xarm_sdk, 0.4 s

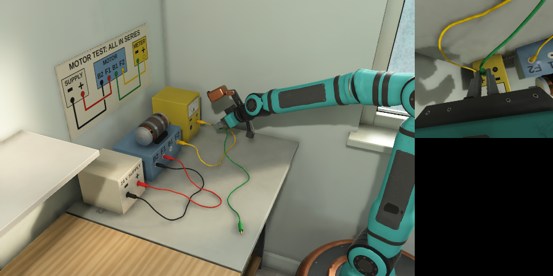R 689 -228 90, 75 -21 -63, 27 96 0, 12. Camera 270 1042 854, 29 -80 -52, -94 -34 0
arm.set_servo_cartesian([689.2, -228.3, 90.3, -180.0, 50.9, 164.3])
arm.set_gripper_position(89)

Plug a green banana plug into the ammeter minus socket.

arm.set_servo_cartesian([738.6, -225.6, 92.9, -180.2, 51.1, 175.7])
arm.set_gripper_position(3)
